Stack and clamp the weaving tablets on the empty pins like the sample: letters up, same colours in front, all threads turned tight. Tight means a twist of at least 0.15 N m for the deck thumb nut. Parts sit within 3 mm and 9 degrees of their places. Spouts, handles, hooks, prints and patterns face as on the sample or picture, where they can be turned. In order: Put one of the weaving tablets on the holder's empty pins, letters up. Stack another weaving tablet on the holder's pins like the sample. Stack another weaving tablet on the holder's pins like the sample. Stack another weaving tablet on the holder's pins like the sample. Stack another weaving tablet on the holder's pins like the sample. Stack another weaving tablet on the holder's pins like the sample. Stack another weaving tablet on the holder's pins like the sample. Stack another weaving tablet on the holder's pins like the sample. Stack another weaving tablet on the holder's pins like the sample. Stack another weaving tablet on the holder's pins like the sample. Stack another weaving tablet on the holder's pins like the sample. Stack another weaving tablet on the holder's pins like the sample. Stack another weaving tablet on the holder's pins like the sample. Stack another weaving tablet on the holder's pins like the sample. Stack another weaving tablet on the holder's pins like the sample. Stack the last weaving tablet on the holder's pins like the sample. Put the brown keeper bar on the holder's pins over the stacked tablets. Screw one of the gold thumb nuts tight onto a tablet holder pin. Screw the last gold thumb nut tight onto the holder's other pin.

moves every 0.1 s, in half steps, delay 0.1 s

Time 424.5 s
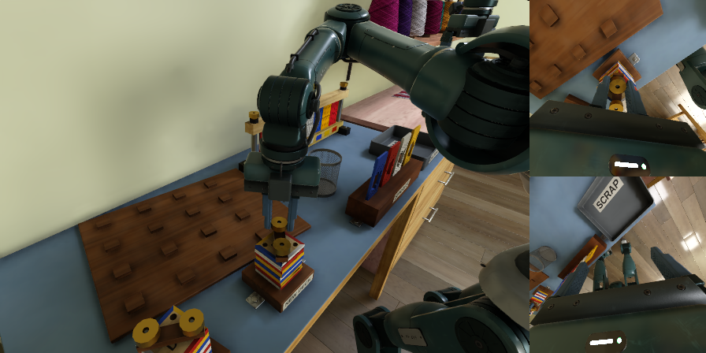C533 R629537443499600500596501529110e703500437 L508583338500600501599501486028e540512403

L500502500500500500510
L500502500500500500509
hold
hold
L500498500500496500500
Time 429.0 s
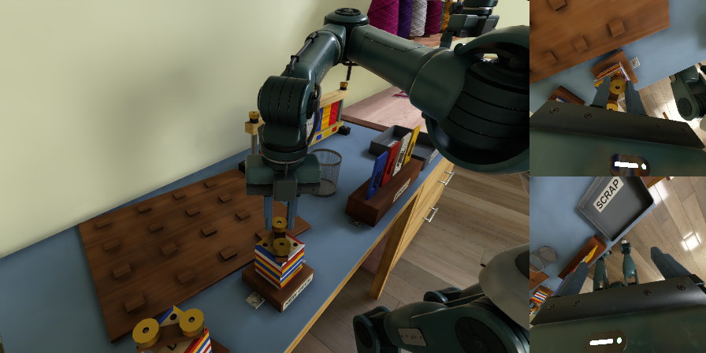C533 R629537443499600500596501529110e703500437 L507583338499600501600501506026e541514404

L500500498500502500512
hold
hold
hold
L500492500
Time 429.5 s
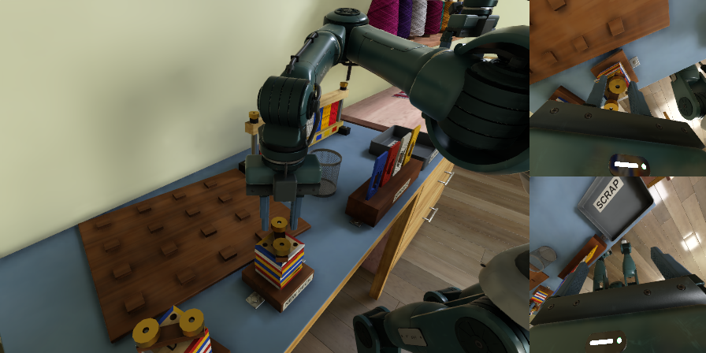C533 R629537443499600500596501529110e703500437 L508583338499600501600501505038e540514404

L500464502
L500434502
L500412502
L500408500500498500500
L500418500
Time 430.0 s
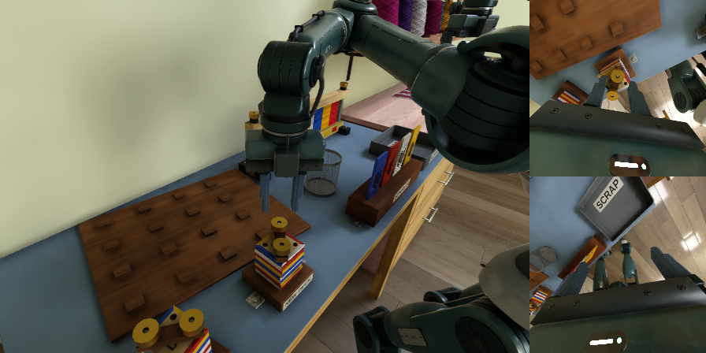C533 R629537443499600500596501529110e703500437 L507570338499600501600501506038e543507403

L500436500
L500464500
L500488500
hold
hold
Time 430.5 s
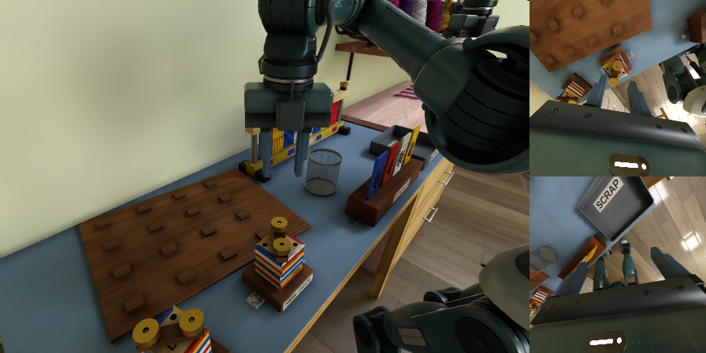C533 R629537443499600500596501529110e703500437 L508556338499600501600501506038e546501402

L500500500
hold
hold
hold
hold
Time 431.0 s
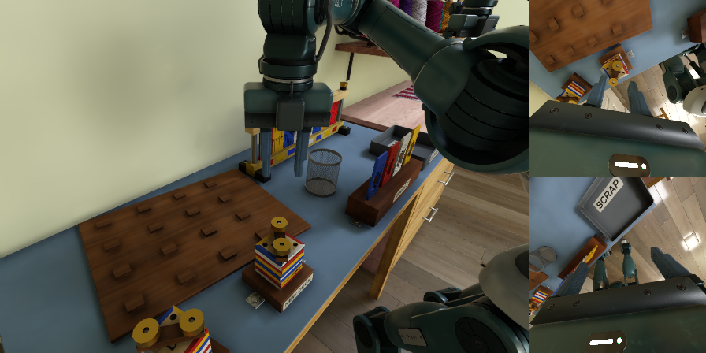C533 R629537443499600500596501529110e703500437 L508556338499600501600501506038e546501402

hold
hold
hold
hold
hold
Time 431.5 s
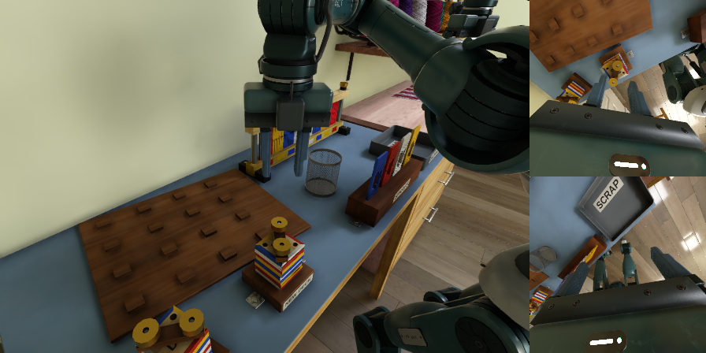C533 R629537443499600500596501529110e703500437 L508556338499600501600501506038e546501402

done
